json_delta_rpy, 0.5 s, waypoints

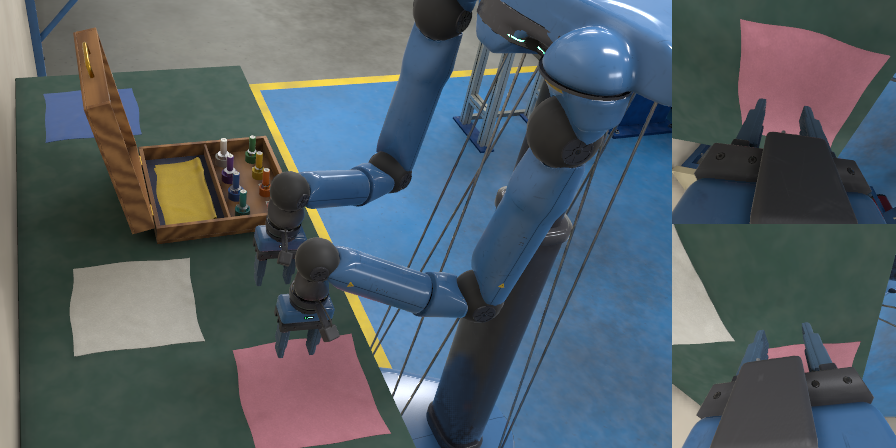R 439 -55 102, 9 -1 -100, -99 5 -9, 50. L 449 136 102, 9 -1 -100, -99 5 -9, 50. Base. Camera 793 970 1162, -33 -70 -64, -94 33 11

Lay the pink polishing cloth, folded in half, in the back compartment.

{"right": {"position": {"x": -13.6, "y": 110.6, "z": -45.9}, "rotation": {"roll": 0.6, "pitch": 4.2, "yaw": -0.5}}, "left": {"position": {"x": -11.8, "y": 110.3, "z": -46.5}, "rotation": {"roll": 0.3, "pitch": 4.5, "yaw": -0.4}}, "base": {"forward": 0.0, "left": 0.2, "turn_left": 0.0}}
